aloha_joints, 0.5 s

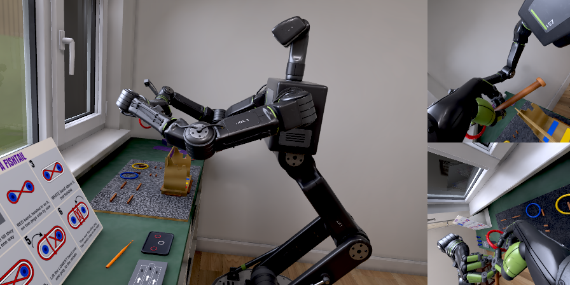R joints 52 30 -30 78 102 -77 80, 551 -73 280, -29 95 7, 59 24 -77, 0, tips 18 36 107, 19 53 108, 7 44 67, -10 42 60, -21 40 54. L joints 67 19 -49 64 125 -89 -75, 485 -2 259, -21 -54 -81, 38 72 -58, 9, tips 14 -34 125, 23 -58 125, 6 -58 125, -10 -43 56, -22 -42 51. Torso joints 376. Base. Camera 285 1239 515, 1 -97 -24, -99 -3 10
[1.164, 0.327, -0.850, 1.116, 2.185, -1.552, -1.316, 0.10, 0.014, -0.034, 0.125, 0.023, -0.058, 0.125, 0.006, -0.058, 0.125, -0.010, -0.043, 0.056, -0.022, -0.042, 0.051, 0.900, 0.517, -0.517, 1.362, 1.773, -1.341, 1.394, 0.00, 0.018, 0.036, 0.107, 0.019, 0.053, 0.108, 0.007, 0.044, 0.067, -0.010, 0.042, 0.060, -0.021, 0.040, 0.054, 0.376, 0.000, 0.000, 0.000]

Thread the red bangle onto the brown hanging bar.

[1.160, 0.334, -0.848, 1.125, 2.186, -1.552, -1.313, 0.00, 0.014, -0.045, 0.121, 0.022, -0.054, 0.123, 0.006, -0.052, 0.122, -0.010, -0.043, 0.055, -0.021, -0.041, 0.052, 0.902, 0.514, -0.518, 1.361, 1.771, -1.340, 1.395, 0.00, 0.018, 0.039, 0.105, 0.020, 0.050, 0.107, 0.007, 0.044, 0.067, -0.010, 0.042, 0.059, -0.021, 0.041, 0.054, 0.376, 0.000, 0.000, 0.000]
